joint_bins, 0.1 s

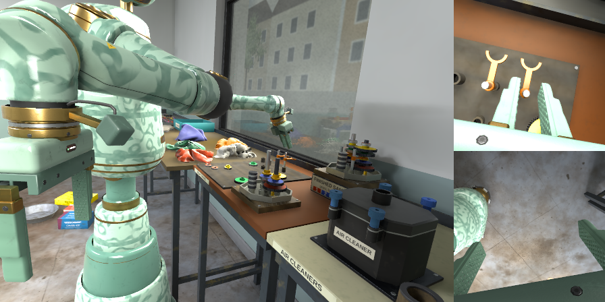R joints 70 14 97 117 67 123 6, 141 -580 165, 0 0 -100, 0 -100 0, 110. L joints 64 24 -59 58 61 -86 -102, 666 275 132, 44 18 -88, 38 -93 0, 22. Torso joints 443. Base. Camera 322 -858 338, 5 98 -21, 100 -4 6

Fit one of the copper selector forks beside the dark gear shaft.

128 128 128 128 128 128 128 255 128 128 128 128 128 128 128 52 128 128 128 128
